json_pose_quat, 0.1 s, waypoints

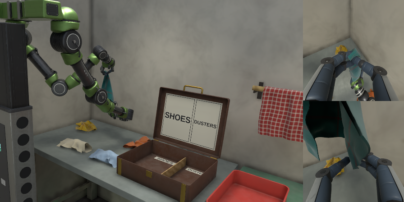R 645 -3 979, 53 84 -12, 84 -53 0, 17, tips 0 -16 146, 12 17 146, -12 18 146. L 592 -3 1272, 41 59 -70, 82 -57 0, 0, tips 0 5 143, 12 -8 146, -12 -4 144. Base. Camera -783 -1378 1532, 80 56 -23, 58 -81 5
{"right": {"position": [0.645, -0.003, 0.979], "rotation": [0.319, -0.656, -0.362, -0.581], "gripper": 0.017, "thumb": [0.000, -0.016, 0.146], "index": [0.012, 0.017, 0.146], "middle": [-0.012, 0.018, 0.146]}, "left": {"position": [0.592, -0.003, 1.272], "rotation": [0.179, -0.817, -0.426, -0.345], "gripper": 0.000, "thumb": [0.000, 0.005, 0.143], "index": [0.012, -0.008, 0.146], "middle": [-0.012, -0.004, 0.144]}, "base": [0.000, 0.000, 0.000]}

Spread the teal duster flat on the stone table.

{"right": {"position": [0.645, -0.004, 0.978], "rotation": [0.320, -0.654, -0.365, -0.580], "gripper": 0.009, "thumb": [0.000, -0.011, 0.146], "index": [0.012, 0.013, 0.146], "middle": [-0.012, 0.014, 0.146]}, "left": {"position": [0.592, -0.004, 1.271], "gripper": 0.001, "thumb": [0.000, -0.001, 0.140], "index": [0.012, -0.001, 0.143], "middle": [-0.012, -0.001, 0.143]}}
